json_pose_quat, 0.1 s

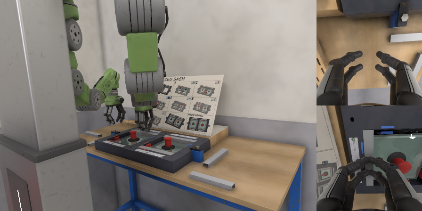R 454 183 67, 1 1 -100, -100 0 -1, 0, tips 19 -7 146, 18 4 146, -18 5 147, -18 -5 147. L 455 418 81, -1 0 -100, -100 9 1, 31, tips 18 24 147, 18 -24 147, -18 -23 147, -18 23 146. Base. Camera -319 -579 351, 75 64 -16, 64 -76 -7
{"right": {"position": [0.454, 0.183, 0.067], "rotation": [0.004, -0.706, 0.708, -0.001], "gripper": 0.000, "thumb": [0.019, -0.007, 0.146], "index": [0.018, 0.004, 0.146], "middle": [-0.018, 0.005, 0.147], "ring": [-0.018, -0.005, 0.147]}, "left": {"position": [0.455, 0.418, 0.081], "rotation": [0.005, 0.675, -0.738, -0.001], "gripper": 0.031, "thumb": [0.018, 0.024, 0.147], "index": [0.018, -0.024, 0.147], "middle": [-0.018, -0.023, 0.147], "ring": [-0.018, 0.023, 0.146]}, "base": [0.000, 0.000, 0.000]}

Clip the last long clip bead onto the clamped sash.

{"right": {"position": [0.454, 0.146, 0.069], "rotation": [0.003, -0.690, 0.724, -0.001], "gripper": 0.010, "thumb": [0.019, -0.018, 0.146], "index": [0.018, 0.017, 0.146], "middle": [-0.018, 0.017, 0.146], "ring": [-0.018, -0.017, 0.146]}, "left": {"position": [0.481, 0.409, 0.058], "rotation": [-0.001, 0.703, -0.711, 0.001], "middle": [-0.018, -0.024, 0.147], "ring": [-0.018, 0.024, 0.146]}}
